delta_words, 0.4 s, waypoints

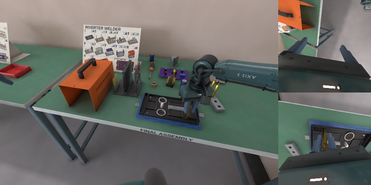R 214 415 371, 0 100 -1, -99 0 -14, 20. L -377 231 234, 6 90 42, -26 42 -87, 110. Base. Head 6 41. Camera 1298, 0 65 76, 100 0 0

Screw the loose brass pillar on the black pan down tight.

R right 0 tipaway 0 close 11 L right 0
